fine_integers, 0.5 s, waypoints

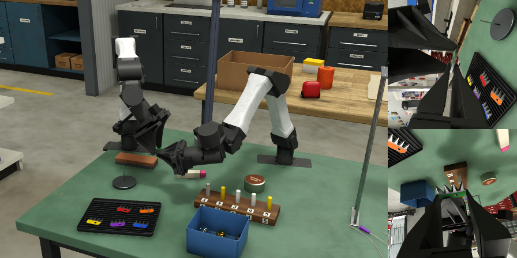R 369 -114 165, 8 61 -79, -98 18 4, 41. L 380 -97 155, 4 -98 -20, -2 19 -98, 8. Camera 1489 187 742, -90 -15 -40, -17 99 1
36924,-11439,16478,-16434,20024,6032,4104,38021,-9684,15513,-643,24094,-19779,761

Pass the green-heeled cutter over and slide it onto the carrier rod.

36886,-11444,16548,-16441,19992,6026,5774,38018,-9706,15589,-643,24094,-19779,0
